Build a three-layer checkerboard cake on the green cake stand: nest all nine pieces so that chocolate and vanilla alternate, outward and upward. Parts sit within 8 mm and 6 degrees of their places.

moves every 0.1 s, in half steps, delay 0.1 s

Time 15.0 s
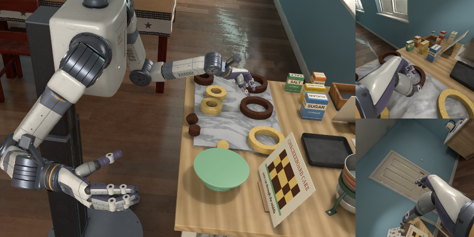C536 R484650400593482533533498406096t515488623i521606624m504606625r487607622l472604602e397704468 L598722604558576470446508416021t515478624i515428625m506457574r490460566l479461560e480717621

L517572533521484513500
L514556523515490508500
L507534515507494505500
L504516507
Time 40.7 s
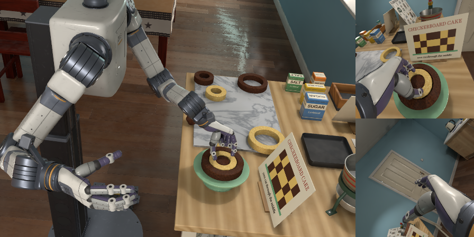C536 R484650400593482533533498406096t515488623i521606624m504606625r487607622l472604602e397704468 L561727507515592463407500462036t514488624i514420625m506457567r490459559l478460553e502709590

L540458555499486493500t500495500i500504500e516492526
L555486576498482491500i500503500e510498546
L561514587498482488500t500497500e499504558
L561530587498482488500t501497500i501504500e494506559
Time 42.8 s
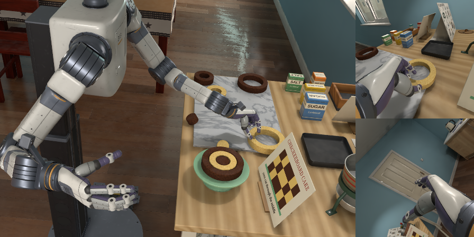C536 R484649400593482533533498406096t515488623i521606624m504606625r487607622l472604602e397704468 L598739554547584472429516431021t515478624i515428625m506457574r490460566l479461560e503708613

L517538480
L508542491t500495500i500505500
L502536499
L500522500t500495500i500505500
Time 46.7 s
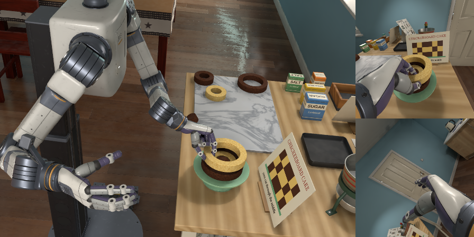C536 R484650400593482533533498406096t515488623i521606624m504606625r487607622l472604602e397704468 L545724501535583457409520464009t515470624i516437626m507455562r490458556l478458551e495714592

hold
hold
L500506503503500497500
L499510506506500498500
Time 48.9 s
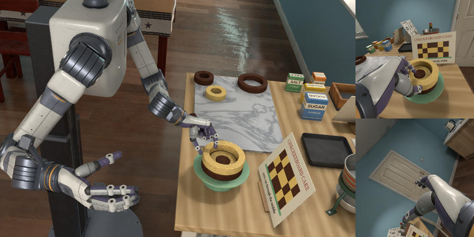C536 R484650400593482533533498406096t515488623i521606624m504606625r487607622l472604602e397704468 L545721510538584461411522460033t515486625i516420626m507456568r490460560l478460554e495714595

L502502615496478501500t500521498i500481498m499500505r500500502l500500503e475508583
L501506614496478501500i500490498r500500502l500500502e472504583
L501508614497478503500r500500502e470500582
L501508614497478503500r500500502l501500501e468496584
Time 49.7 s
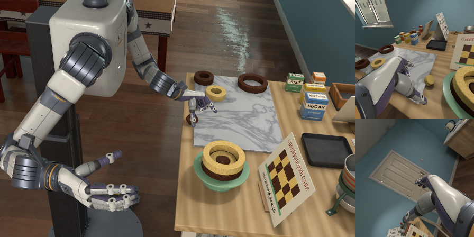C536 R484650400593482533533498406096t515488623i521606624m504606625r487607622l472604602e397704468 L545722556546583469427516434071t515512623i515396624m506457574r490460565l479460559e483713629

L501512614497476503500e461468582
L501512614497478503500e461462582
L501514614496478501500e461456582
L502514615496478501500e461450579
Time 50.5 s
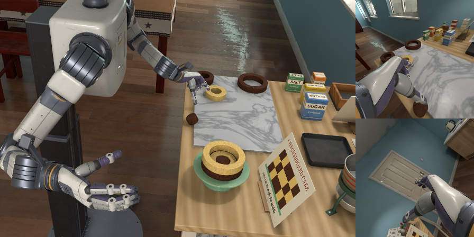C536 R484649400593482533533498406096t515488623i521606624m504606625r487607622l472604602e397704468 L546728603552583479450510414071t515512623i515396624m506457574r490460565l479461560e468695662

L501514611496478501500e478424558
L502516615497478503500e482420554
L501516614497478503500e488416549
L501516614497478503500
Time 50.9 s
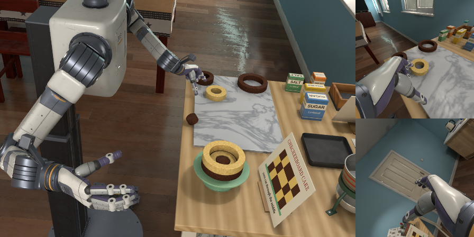C536 R484650400593482533533498406096t515488623i521606624m504606625r487607622l472604602e397704468 L546731626554583485464506407071t515512623i515396624m506457574r490460565l479461560e463680674

L501516614497478503500
L501516614497478503500
L501518611497476503500
L501518614497476503500
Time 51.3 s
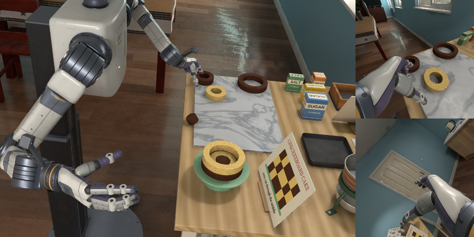C536 R484650400593482533533498406096t515488623i521606624m504606625r487607622l472604602e397704468 L546734646555583490477504403071t515512623i515396624m506457574r490460565l479461560e462663681

L501518611496480501500
L503518607496484501500
L501514582497490503500
L501510554500494503500
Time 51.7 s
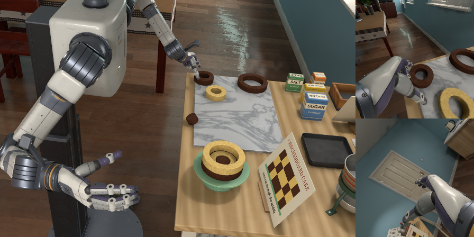C536 R484650400593482533533498406096t515488623i521606624m504606625r487607622l472604602e397704468 L546738672555583495492500400071t515512623i515396624m506457574r490460565l479461560e466648684

L499504527
L497502513
L498500507
hold
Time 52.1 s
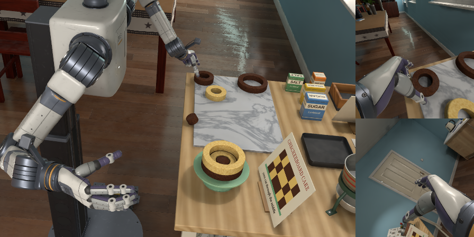C536 R484650400593482533533498406096t515488623i521606624m504606625r487607622l472604602e397704468 L546739677554584496493500400071t515512623i515396624m506457574r490460565l479461560e469643684

hold
hold
L512502498e466544500
L523506496e445578496
L531514500500498500500e443602488
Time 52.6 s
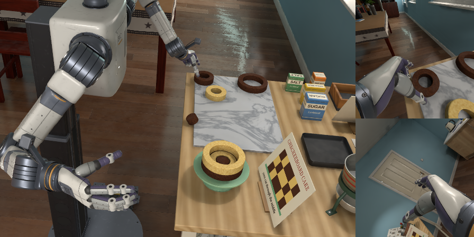C536 R484650400593483533533498406096t515488623i521606624m504606625r487607622l472604602e397704468 L547739677554584496493500400071t515512623i515396624m506457574r490460565l479461560e467645684

L541518500
L534532498
L520538496
L507532496
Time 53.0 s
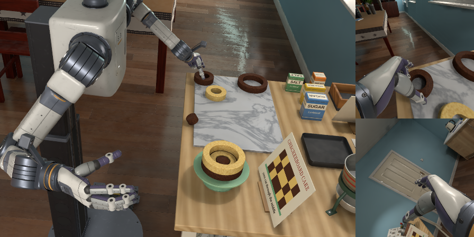C536 R484649400593482533533498406096t515488623i521606624m504606625r487607622l472604602e397704468 L554743677554584497494500400071t515512623i515396624m506457574r490460565l479461560e460663681

L502520499t500496501i500505501
hold
Lt500494501i500499500
L499500498t500492502i499502501
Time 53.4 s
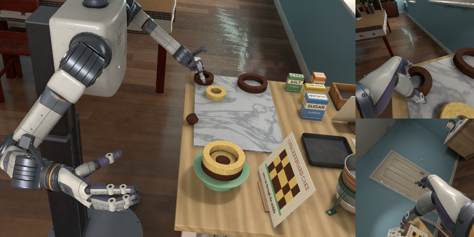C536 R484650400593482533533498406096t515488623i521606624m504606625r487607622l472604602e397704468 L555748677554584497494500400068t515511623i516399625m506457574r490460565l479461560e459669679

Lt500488503i499506502m500500498r500499498l500499498
Lt500486503i499513503m501500497r500500497l501500497
Li500514503l501499497
Lm500500497r500500497l501499497
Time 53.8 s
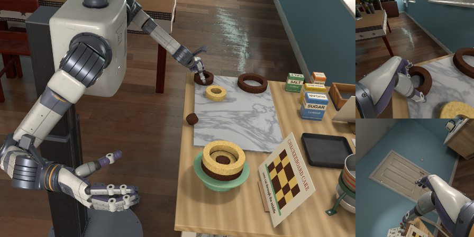C536 R484650400593482533533498406096t515488623i521606624m504606625r487607622l472604602e397704468 L555748677554584497494500400066t515508624i515399625m506456572r490459564l479461558e459669679

Li500511503m500500497r500500497
Lm500500497l500500498
L500494500i500512503m500500497r499500497l500500498
L502480499500502500500
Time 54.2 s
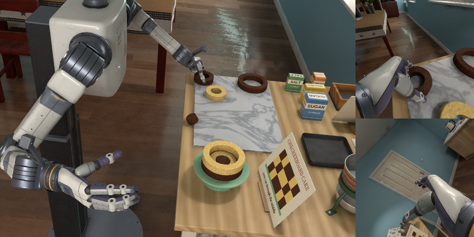C536 R484650400593482533533498406096t515488623i521606624m504606625r487607622l472604602e397704468 L554748677554584497494500400066t515508624i516399625m506456568r491460560l479460555e459669679

L503460487500504500500m500500497r500499497l500499498
L503442466500508500500
L503436438500512500500e517452514
L504438414500518500500m500499498r499499499l500499499
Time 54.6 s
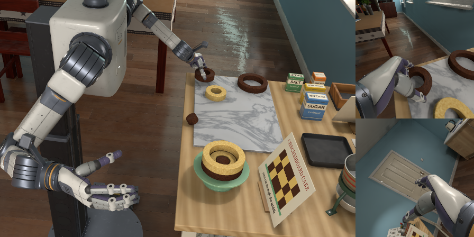C536 R484649400593482533533498406096t515488623i521606624m504606625r487607622l472604602e397704468 L555739672554584495490500400066t515509624i515400625m506456565r490459557l479459552e460663681

L504448398500522500500
L505456390500524500500
L505464387499524498500r500498499l500500499
L505468387499524498500e512554480
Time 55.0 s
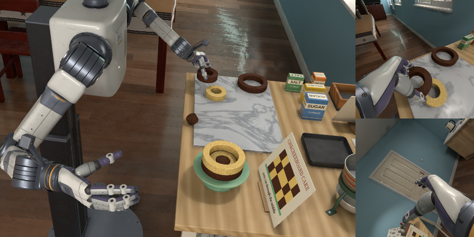C536 R484650400593482533533498406096t515488623i521606624m504606625r487607622l472604602e397704468 L556729651553584487475501403066t515509624i515400625m506455563r490458556l478458552e462662681

L507472386500524500500e518562475
L508474384500524500500e524570467
L508476384498524501500e527574460
L507478386498524501500e533572455
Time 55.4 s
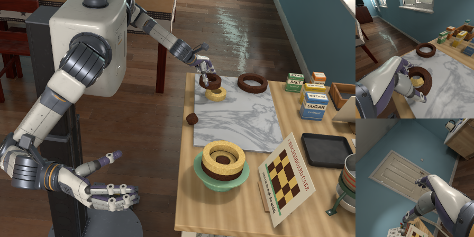C536 R484650400593482533533498406096t515488623i521606624m504606625r487607622l472604602e397704468 L557723628550584479460500408066t515509624i515400625m506455563r490457556l478458551e466675676

L505480384500524500500e539570450
L505482384499524498500e544568443
L506482381499524498500e547564438
L507484383500524500500e550558432
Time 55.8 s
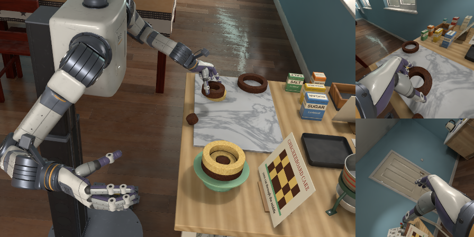C536 R484650400593482533533498406096t515488623i521606624m504606625r487607622l472604602e397704468 L558719604546584470445500416066t515509624i515400625m506455563r490457556l478458551e473689666

L507482383500524500500e553550430
L507484383500524500500e555544426
L507486383500524500500e554540421
L507488383498524501500e551532421
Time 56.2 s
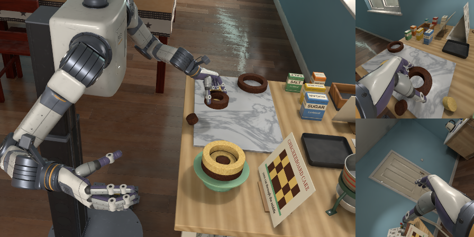C536 R484650400593482533533498406096t515488623i521606624m504606625r487607622l472604602e397704468 L559716580540584463432501427066t515509624i515400625m506455563r490457556l478458551e484700651

L506488381498524501500e550526419
L506490381499524498500e549520418
L505494384499524498500e546516421
L505496384500524500500e543510420
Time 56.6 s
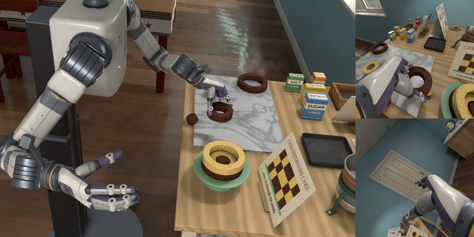C536 R484650400593482533533498406096t515488623i521606624m504606625r487607622l472604602e397704468 L560714555533584457421500439066t515509624i515400625m506455563r490457556l478458551e495706634

L507498383500524500500e539506418
L506502381500524500500e535502419
L506506381498524501500e530500420
L505510384498520501500e526496421
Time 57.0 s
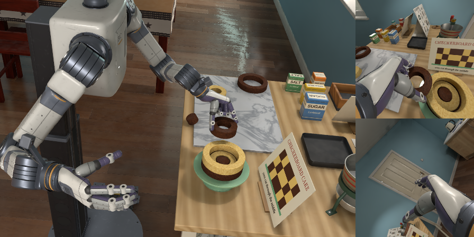C536 R484650400593482533533498406096t515488623i521606624m504606625r487607622l472604602e397704468 L561714531525584453412500453066t515509624i515400625m506455563r490457556l478458551e503707617

L505512400499516498500e519496429
L503510425499510498500e512496446
L501508457
L501504479
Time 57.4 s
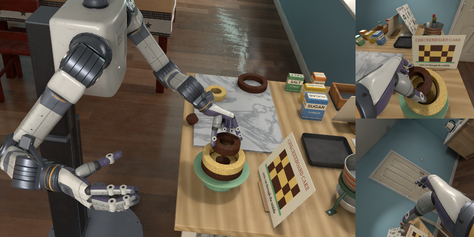C536 R484650400593482533533498406096t515488623i521606624m504606625r487607622l472604602e397704468 L562716512521584450407500462066t515509624i515400625m506455563r490457556l478458551e508706603

L501502492
hold
hold
hold
L495500491
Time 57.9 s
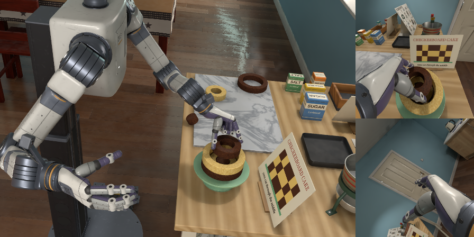C536 R484650400593482533533498406096t515488623i521606624m504606625r487607622l472604602e397704468 L562717510521584450407500462066t515509624i515400625m506455563r490457556l478458551e508706601

L492502484
L491502479
L493502482
L497504490
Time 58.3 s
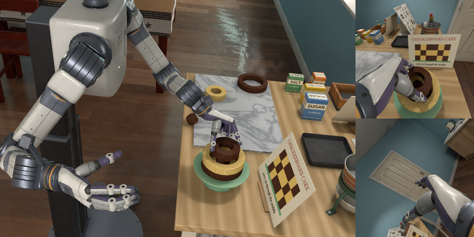C536 R484650400593482533533498406096t515488623i521606624m504606625r487607622l472604602e397704468 L561717507521584450407500462066t515509624i515400625m506455563r490457556l478458551e508707598

L497508497
L500510500
L500512500
L500514500
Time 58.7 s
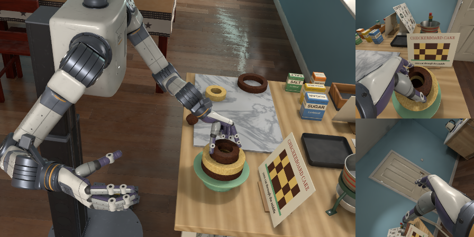C536 R484650400593482533533498406096t515488623i521606624m504606625r487607622l472604602e397704468 L561719506521584450407500462066t515509624i515400625m506455563r490457556l478458551e507707597

L500516500
L500514500
L498510501
L498506501
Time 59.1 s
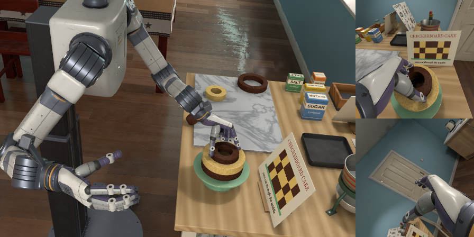C536 R484650400593482533533498406096t515488623i521606624m504606625r487607622l472604602e397704468 L561722506521584450407500462066t515509624i515400625m506455563r490457556l478458551e506708598

hold
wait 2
L500500500t500493502i500506502
Lt499500500i500499500
Lt500502499i500498499
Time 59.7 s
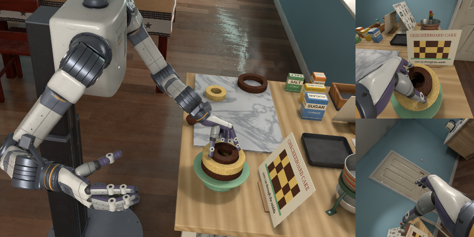C536 R484650400593482533533498406096t515488623i521606624m504606625r487607622l472604602e397704468 L560722507521584450407500462068t515510624i515400626m506455563r490457556l478458551e505708598

L500496500t500503499i500496499
L500484500
L500470503t501491501i500503500m500501511r500503510l501503509e514490499
L501454520504498499500t501483502i500512501e519486505
